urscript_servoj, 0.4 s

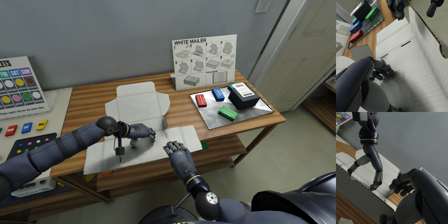R joints -20 35 -49 133 -63 -48 72, 347 -82 80, 63 14 -77, 75 17 64, 54, tips 15 12 124, 21 82 126, 4 80 125, -13 81 122, -27 81 110. L joints 53 33 -79 96 73 -47 -24, 464 16 17, 1 -2 -100, -18 98 -2, 78, tips 15 0 124, 21 -92 125, 4 -93 126, -12 -93 122, -28 -94 107. Torso joints 728. Base. Head -14 50. Camera 120 -18 636, 63 -16 -76, -24 -97 0
servoj([-0.3568, 0.6161, -0.8516, 2.3270, -1.0988, -0.8326, 1.2629]) # right
rq_move(113) # right
set_thumb([0.015, 0.012, 0.124]) # right
set_index([0.021, 0.082, 0.126]) # right
set_middle([0.004, 0.080, 0.125]) # right
set_ring([-0.013, 0.081, 0.122]) # right
set_little([-0.027, 0.081, 0.110]) # right
servoj([0.9213, 0.5714, -1.3847, 1.6704, 1.2663, -0.8226, -0.4237]) # left
rq_move(49) # left
set_thumb([0.015, 0.000, 0.124]) # left
set_index([0.021, -0.092, 0.125]) # left
set_middle([0.004, -0.093, 0.126]) # left
set_ring([-0.012, -0.093, 0.122]) # left
set_little([-0.028, -0.094, 0.107]) # left
set_torso([0.728])
set_base([0.000, 0.000, 0.0000])
set_head([-0.2459, 0.8733])

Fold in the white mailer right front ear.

servoj([-0.5443, 0.6686, -0.8280, 2.2008, -1.5116, -0.9081, 1.6767]) # right
rq_move(146) # right
set_thumb([0.015, 0.008, 0.124]) # right
set_index([0.021, 0.064, 0.126]) # right
set_middle([0.004, 0.061, 0.125]) # right
set_ring([-0.013, 0.062, 0.122]) # right
set_little([-0.027, 0.064, 0.109]) # right
servoj([0.9061, 0.5708, -1.3875, 1.6494, 1.2830, -0.8069, -0.4529]) # left
rq_move(92) # left
set_thumb([0.015, -0.011, 0.125]) # left
set_index([0.020, -0.087, 0.125]) # left
set_middle([0.004, -0.091, 0.125]) # left
set_ring([-0.012, -0.092, 0.122]) # left
set_little([-0.028, -0.094, 0.108]) # left
set_torso([0.727])
set_base([0.000, 0.000, -0.0005])
set_head([-0.2449, 0.8732])
